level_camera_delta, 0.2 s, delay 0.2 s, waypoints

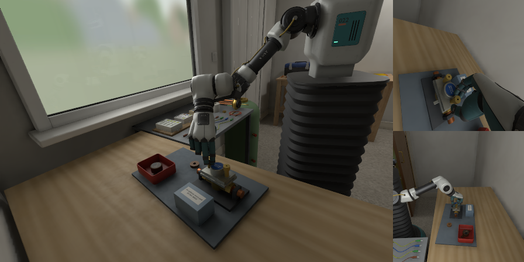R 15 298 474, -1 100 1, -11 1 -99, 21, tips 15 29 124, 24 65 125, 7 65 125, -10 40 66, -21 39 59. Base. Camera 412, -3 40 92, 100 8 0

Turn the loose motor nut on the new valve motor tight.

R498500500500416498498t500503500i500498500m500498500r500500500l500500500 B500501500
